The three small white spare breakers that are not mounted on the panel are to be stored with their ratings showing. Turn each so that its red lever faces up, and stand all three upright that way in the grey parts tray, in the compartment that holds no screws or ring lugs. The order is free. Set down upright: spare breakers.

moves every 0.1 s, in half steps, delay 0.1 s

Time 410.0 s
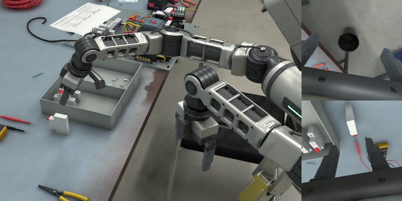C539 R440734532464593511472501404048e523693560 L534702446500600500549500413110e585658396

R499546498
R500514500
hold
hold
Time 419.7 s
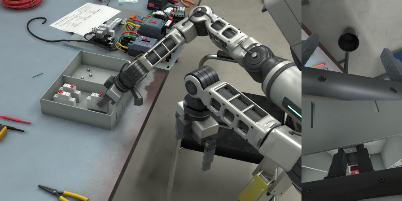C539 R464761564441579518471500404018e551688590 L534702446500600500549500413110e585658396

R498508501
R500508500
R500506500
R499504498
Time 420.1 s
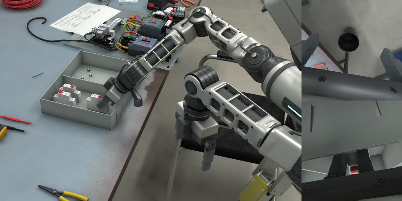C539 R463762564441579518470500404018e551688590 L534702446500600500549500413110e585658396

R500504500500500500520
hold
R500502500
hold
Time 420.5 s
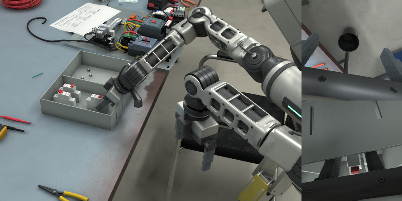C539 R463763564441578518470500405038e550689590 L534702446500600500549500413110e585658396

R502496499
R506470499500500496500
R511438496497500490500
R516416496495500487500
R518408495497500486500
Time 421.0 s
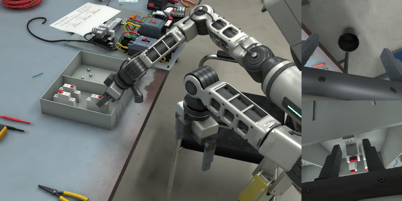C539 R465756564443581517470500405038e552686591 L534702446500600500549500413110e585658396

R519404494497500486500
R521404493496500484500
R526408492494500481500
R526426492493500479540
